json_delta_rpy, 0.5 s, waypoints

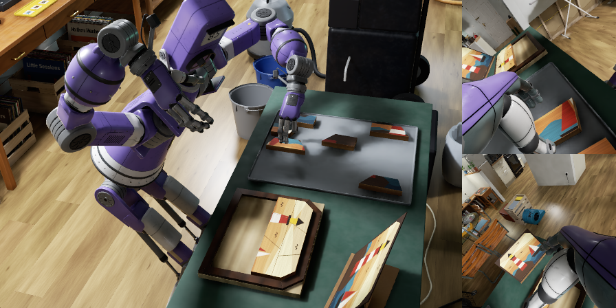R 326 -423 503, 62 53 -57, 40 -85 -35, 96, tips 15 -12 123, 21 106 124, 4 106 125, -13 107 122. L 396 124 64, 0 -2 -100, 2 100 -2, 66, tips 15 -6 124, 24 -87 126, 6 -87 125, -10 -40 66. Base. Camera 727 -1433 1151, -26 76 -59, 96 29 -4

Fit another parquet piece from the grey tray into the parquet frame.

{"left": {"position": {"x": 0.9, "y": -0.3, "z": -30.7}, "rotation": {"roll": -0.1, "pitch": 0.0, "yaw": 0.0}, "grip": 0.56, "thumb": {"thumb_x": 0.1, "thumb_y": -7.5, "thumb_z": 0.0}, "index": {"index_x": 0.0, "index_y": 5.6, "index_z": 0.0}, "middle": {"middle_x": 0.0, "middle_y": 6.6, "middle_z": 0.0}, "ring": {"ring_x": -0.1, "ring_y": -0.8, "ring_z": -0.8}}, "base": {"forward": -0.2, "left": -0.1, "turn_left": 0.0}}
